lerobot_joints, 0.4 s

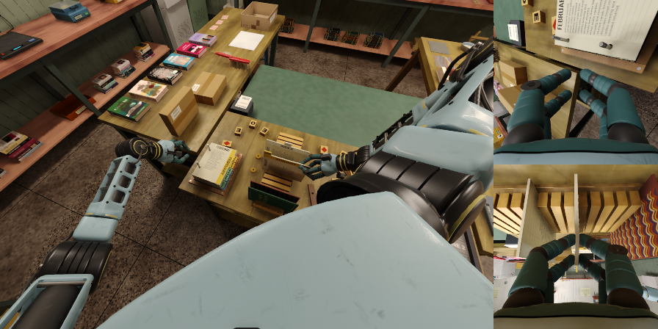R joints -32 112 -52 112 66 40 -92, 275 -404 142, 55 45 -71, -63 78 1, 0, tips 18 -5 129, 19 9 130, -19 7 130, -19 -6 130. L joints 41 10 -43 62 -125 59 160, 596 2 148, 27 -54 -80, -63 53 -57, 11, tips 19 13 131, 19 -14 131, -19 -14 131, -19 14 131. Torso joints 915. Base. Head -30 60. Camera 111 -36 738, 43 -25 -87, -50 -87 0
{"right_j1.pos": -32.1, "right_j2.pos": 112.0, "right_j3.pos": -51.5, "right_j4.pos": 112.3, "right_j5.pos": 66.2, "right_j6.pos": 39.7, "right_j7.pos": -91.9, "right_grip.pos": 0, "right_thumb_x.pos": 18.4, "right_thumb_y.pos": -4.6, "right_thumb_z.pos": 129.3, "right_index_x.pos": 18.6, "right_index_y.pos": 9.0, "right_index_z.pos": 129.7, "right_middle_x.pos": -18.6, "right_middle_y.pos": 7.4, "right_middle_z.pos": 129.9, "right_ring_x.pos": -18.6, "right_ring_y.pos": -6.4, "right_ring_z.pos": 130.0, "left_j1.pos": 40.9, "left_j2.pos": 10.0, "left_j3.pos": -43.1, "left_j4.pos": 62.0, "left_j5.pos": -124.8, "left_j6.pos": 58.8, "left_j7.pos": 160.2, "left_grip.pos": 10, "left_thumb_x.pos": 18.6, "left_thumb_y.pos": 13.4, "left_thumb_z.pos": 131.1, "left_index_x.pos": 18.6, "left_index_y.pos": -13.7, "left_index_z.pos": 130.8, "left_middle_x.pos": -18.6, "left_middle_y.pos": -13.7, "left_middle_z.pos": 130.8, "left_ring_x.pos": -18.6, "left_ring_y.pos": 13.6, "left_ring_z.pos": 130.9, "t1.pos": 914.7, "forward.pos": 0.0, "left.pos": 0.0, "turn_left.pos": 0.0, "pan.pos": -30.0, "tilt.pos": 60.0}

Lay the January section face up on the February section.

{"right_j1.pos": -31.2, "right_j2.pos": 126.8, "right_j3.pos": -72.0, "right_j4.pos": 114.4, "right_j5.pos": 63.4, "right_j6.pos": 63.3, "right_j7.pos": -90.0, "right_grip.pos": 0, "right_thumb_x.pos": 18.4, "right_thumb_y.pos": 21.0, "right_thumb_z.pos": 110.7, "right_index_x.pos": 18.6, "right_index_y.pos": -30.2, "right_index_z.pos": 98.1, "right_middle_x.pos": -18.6, "right_middle_y.pos": -30.8, "right_middle_z.pos": 97.4, "right_ring_x.pos": -18.6, "right_ring_y.pos": 31.6, "right_ring_z.pos": 98.0, "left_j1.pos": 40.9, "left_j2.pos": 10.0, "left_j3.pos": -43.1, "left_j4.pos": 61.9, "left_j5.pos": -124.8, "left_j6.pos": 58.7, "left_j7.pos": 160.1, "left_grip.pos": 10, "left_thumb_x.pos": 18.6, "left_thumb_y.pos": 13.6, "left_thumb_z.pos": 131.2, "left_index_x.pos": 18.6, "left_index_y.pos": -13.8, "left_index_z.pos": 131.3, "left_middle_x.pos": -18.6, "left_middle_y.pos": -13.9, "left_middle_z.pos": 131.3, "left_ring_x.pos": -18.6, "left_ring_y.pos": 13.7, "left_ring_z.pos": 131.3, "t1.pos": 915.7, "forward.pos": -0.1, "left.pos": 0.1, "turn_left.pos": 0.0, "pan.pos": -30.0, "tilt.pos": 60.0}
